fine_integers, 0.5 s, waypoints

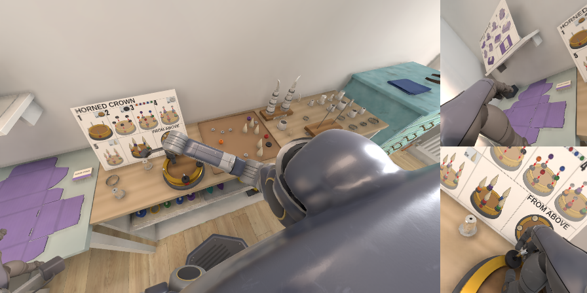R 549 -94 55, 2 11 -99, 99 -15 0, 24, tips 16 20 107, 16 73 108, 6 44 64, -10 43 57, -22 41 51. L 400 330 202, 54 17 -83, -79 -24 -56, 96, tips 15 12 123, 21 -106 124, 4 -106 125, -13 -107 122, -28 -104 102. Base. Head -37 52. Camera 93 -45 634, 50 -37 -78, -60 -80 0
54934,-9395,5519,-23253,-19975,-1354,2381,1564,1959,10706,1646,7284,10799,629,4395,6423,-996,4265,5667,-2213,4144,5146,40009,32960,20168,-21039,15559,-4785,9600,1505,1200,12308,2110,-10568,12423,401,-10621,12529,-1254,-10690,12154,-2815,-10437,10222,0,0,0,-6417,9007

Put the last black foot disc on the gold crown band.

54235,-11079,11149,-23175,-20081,-1291,2270,1627,2012,10649,1664,7374,10795,629,4344,7376,-988,4044,6446,-2156,3925,5834,40012,32950,20169,-21039,15561,-4782,9600,1505,1200,12308,2110,-10567,12423,401,-10621,12530,-1254,-10690,12154,-2815,-10437,10222,-29,-8,-1,-6412,9006
